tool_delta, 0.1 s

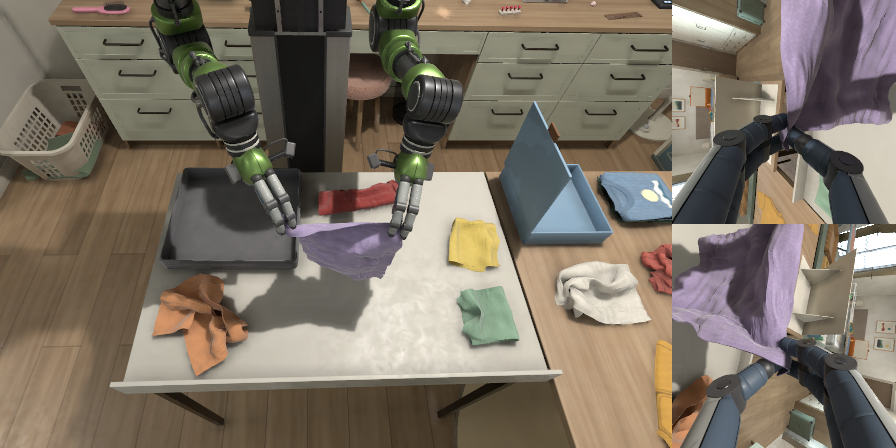R -75 572 380, 48 53 -70, 30 -85 -44, 0, tips 0 -5 146, 12 4 147, -12 4 147. L 135 593 386, -19 52 -83, -3 84 54, 0, tips 0 6 146, 12 -3 148, -12 -3 147. Base. Camera 868, 3 83 55, 100 -3 0

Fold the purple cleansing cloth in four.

R506500500500496503500t500517491i500487493m500486493 L496488487500492510500t500483491i500514493m500514494 B500500500
